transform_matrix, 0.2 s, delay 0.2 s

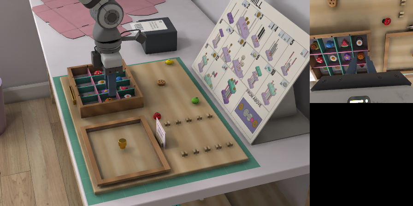R 534 56 72, -1 0 -100, -3 -100 0, 27. Base. Camera 281 -1076 795, 26 79 -56, 95 -32 -1
matrix: 1.000 -0.026 -0.011 0.534 -0.026 -1.000 -0.003 0.056 -0.011 0.003 -1.000 0.072; gripper: 0.027
base: 0.000 0.000 0.000

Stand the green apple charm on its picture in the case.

matrix: 0.999 -0.038 -0.011 0.615 -0.038 -0.999 -0.003 0.034 -0.011 0.003 -1.000 0.073; gripper: 0.033
